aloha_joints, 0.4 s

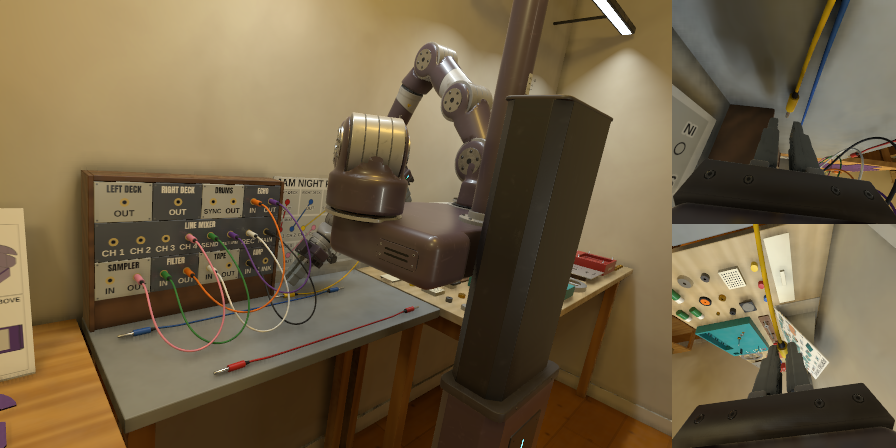R joints 9 32 5 114 113 -44 -42, 425 -393 300, 0 -64 -77, 100 -1 0, 12. L joints -38 87 1 57 142 -62 -33, 474 19 56, 9 63 -77, -99 14 0, 18. Torso joints 832. Base. Camera -372 647 456, 72 -66 -21, -65 -75 12
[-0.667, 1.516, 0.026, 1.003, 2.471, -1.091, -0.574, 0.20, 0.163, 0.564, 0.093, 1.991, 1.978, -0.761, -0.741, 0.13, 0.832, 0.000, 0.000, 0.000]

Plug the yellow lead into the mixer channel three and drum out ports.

[-0.678, 1.559, 0.023, 0.966, 2.479, -1.090, -0.557, 0.20, 0.163, 0.564, 0.093, 1.990, 1.979, -0.761, -0.742, 0.00, 0.832, 0.000, 0.000, 0.000]
